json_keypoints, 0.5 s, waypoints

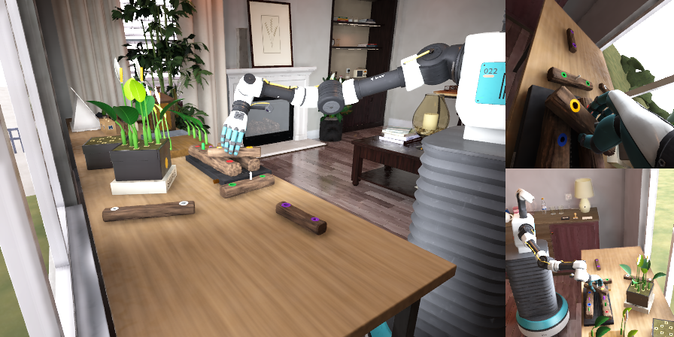R 487 -636 91, 25 -9 -96, 66 74 10, 37, tips 15 20 125, 22 72 125, 4 72 125, -13 71 122, -28 68 109. Base. Camera 1129 211 383, -62 -72 -32, -76 65 -2
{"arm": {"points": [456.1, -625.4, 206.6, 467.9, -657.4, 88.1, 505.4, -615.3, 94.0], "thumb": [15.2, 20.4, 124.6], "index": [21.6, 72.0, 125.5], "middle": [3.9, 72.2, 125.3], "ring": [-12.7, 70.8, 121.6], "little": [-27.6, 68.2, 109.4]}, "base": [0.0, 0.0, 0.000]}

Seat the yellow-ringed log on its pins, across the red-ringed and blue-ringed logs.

{"arm": {"points": [455.6, -625.6, 208.5, 463.8, -661.4, 89.4, 508.2, -611.6, 96.3], "thumb": [15.2, 13.1, 124.9], "index": [21.7, 79.1, 125.6], "middle": [3.8, 79.2, 125.5], "ring": [-12.8, 76.5, 121.8], "little": [-27.6, 77.8, 109.4]}, "base": [-0.1, 0.0, 0.000]}
